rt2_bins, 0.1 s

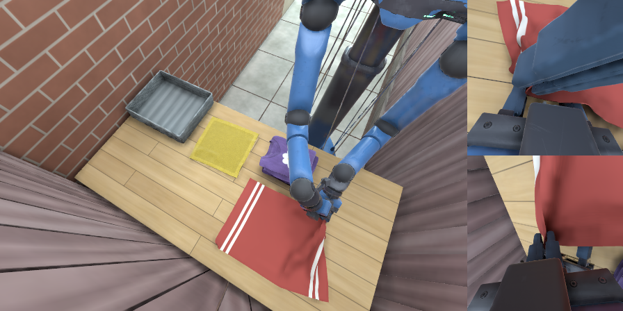R 553 133 117, -6 61 -79, -1 -79 -61, 8. L 563 119 47, 80 1 -60, 1 -100 0, 50. Base. Camera 828 -82 977, -34 -23 -91, -50 86 -3

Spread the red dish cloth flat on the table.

0 128 128 128 128 128 128 235 128 128 128 128 128 128 147 128 128 128
